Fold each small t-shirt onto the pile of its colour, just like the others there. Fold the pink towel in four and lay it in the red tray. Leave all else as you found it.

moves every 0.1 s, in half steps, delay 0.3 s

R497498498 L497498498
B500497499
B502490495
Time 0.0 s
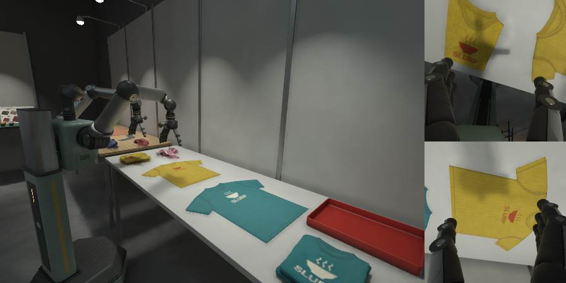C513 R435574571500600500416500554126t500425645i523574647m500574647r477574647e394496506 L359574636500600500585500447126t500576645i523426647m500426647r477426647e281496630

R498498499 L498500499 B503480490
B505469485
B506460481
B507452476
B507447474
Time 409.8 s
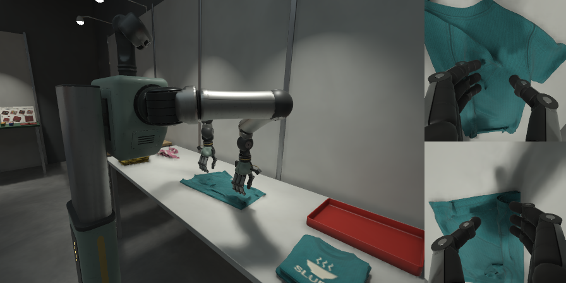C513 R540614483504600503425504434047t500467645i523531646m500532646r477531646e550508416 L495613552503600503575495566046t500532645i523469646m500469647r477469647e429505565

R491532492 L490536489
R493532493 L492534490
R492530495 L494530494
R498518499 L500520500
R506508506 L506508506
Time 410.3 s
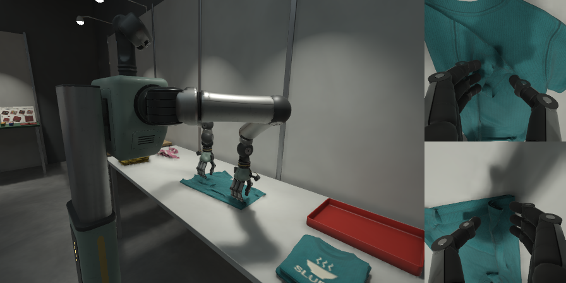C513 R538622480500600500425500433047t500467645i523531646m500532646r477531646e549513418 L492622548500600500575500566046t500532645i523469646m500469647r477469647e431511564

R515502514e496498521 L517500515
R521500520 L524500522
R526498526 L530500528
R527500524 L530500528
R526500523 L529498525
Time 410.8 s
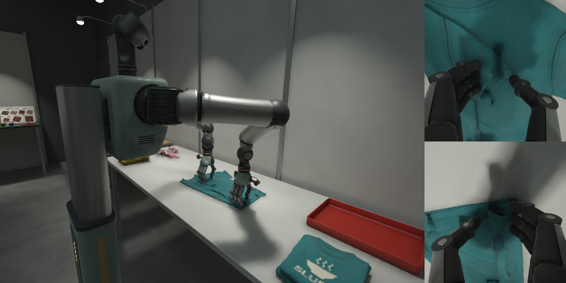C513 R539626482500600500425500433047t500467645i523531646m500532646r477531646e549514421 L495626550500600500575500566046t500532645i523469646m500469647r477469647e434513562

R522500521 L526498523
R521498520 L524498522
R521498520 L524498522
R519498519 L524498522
R517498518 L522498521
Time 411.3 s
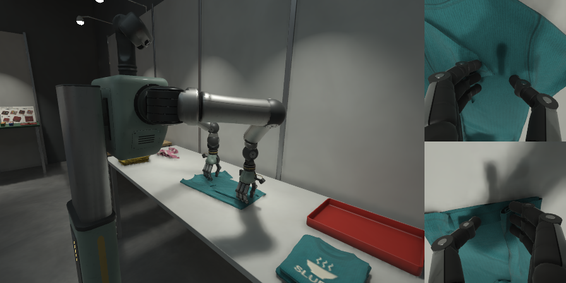C513 R547626489500600500425500433047t500467645i523531646m500532646r477531646e547515426 L504626558500600500575500566046t500532645i523469646m500469647r477469647e440515558

R514494516 L519496522500504500500
R512490515 L515492521500510500500
R509484515 L508482524501514498500
R506476513 L504476528501516498500
R503472511 L499474528500520500500
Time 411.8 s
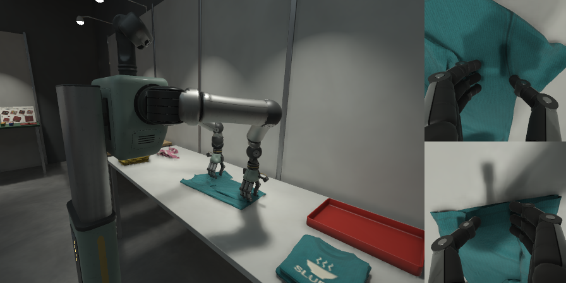C513 R552626494500600500425500433047t500467645i523531646m500532646r477531646e546515430 L510626565500600500577501564046t500532645i523469646m500469647r477469647e445516552

R501472510 L497474524500524500500
R500476507 L495478516500520500500
R499480506 L495482511500516500500
R496488502 L495490504
hold
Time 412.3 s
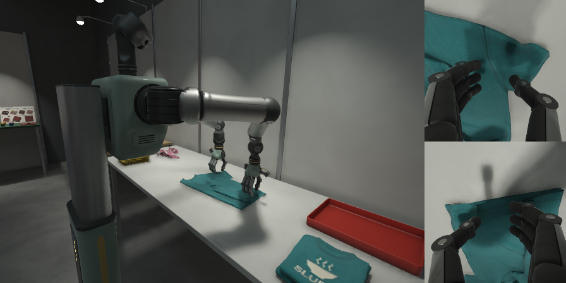C513 R554620497501600500425500433047t500467645i523531646m500532646r477531646e546511432 L511619571500600500587500549046t500532645i523469646m500469647r477469647e446512552

hold
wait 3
R498498496 L494496499
hold
hold
hold
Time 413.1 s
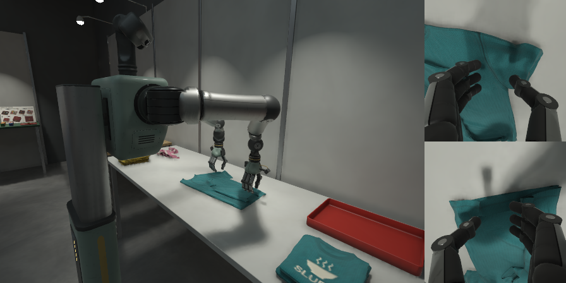C513 R554618498500600500425500433047t500467645i523531646m500532646r477531646e546511432 L511618572500600500589500545046t500532645i523469646m500469647r477469647e446511553

B503500500
B512500500
B524500499
L503504502500502500500 B533500499
B537500499
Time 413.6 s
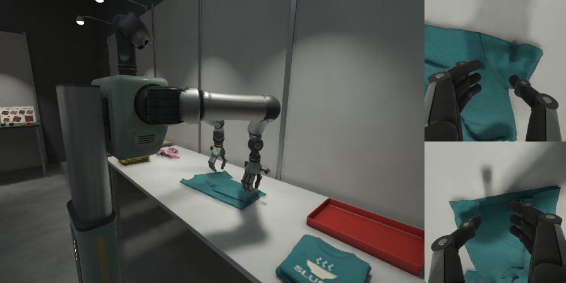C513 R555618498501600500425501433047t500467645i523531646m500532646r477531646e547511433 L511618573500600500589500545046t500532645i523469646m500469647r477469647e447511554

L500502500500500500500 B534500499
L495494497 B526500499
B513500499
hold
hold
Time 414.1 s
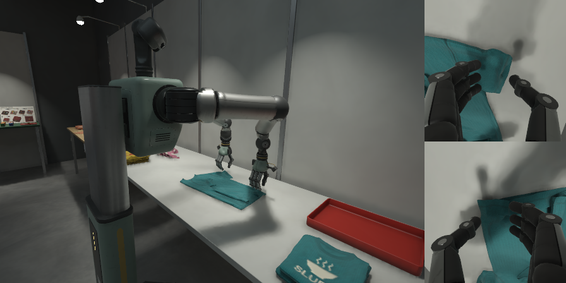C513 R569619510500600499425499434047t500467645i523531646m500532646r477531646e560511444 L525619585500600500589501545046t500532645i523469646m500469647r477469647e460511566

hold
hold
hold
hold
hold
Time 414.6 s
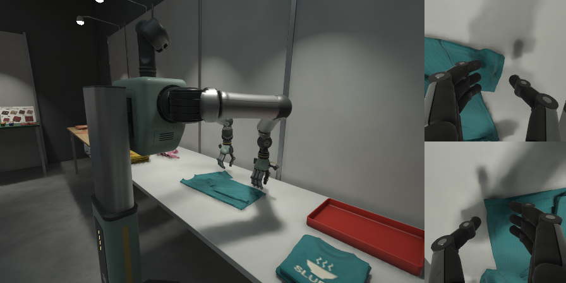C513 R568618509501600500425500434047t500467645i523531646m500532646r477531646e560511444 L525618584500600500590500544046t500532645i523469646m500469647r477469647e461511566

hold
hold
Lt500499500
R499506502t500503500i500496500m500497500r500497500 L498506499t500496500i500503500m500504500r500504500
R499514502t500504500i500495500m500495500r500495500 L497514498500502500500t500495500i500505500m500505500r500505500
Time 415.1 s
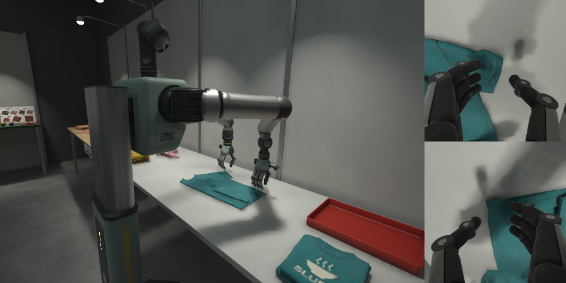C513 R569618510500600500425500434047t500467645i523531646m500532646r477531646e560511445 L526618585500600500590500544046t500532645i523469646m500469647r477469647e461511566

R497522501t500504500 L495522497t500495500m500505500r500505500
R497526501t500504500i500496500m500495500r500495500 L498528496500502500500t500496500i500505500m500505500r500504500
R499528502t500504500 L498530496500502500500t500494499i500502500
R499528502t500505499i500498500 L498528496501502498500t500499500m500501500r500501500e507536488
R497524501t500501500 L494524499501502498500t500499500i500501500m500501500e503532492
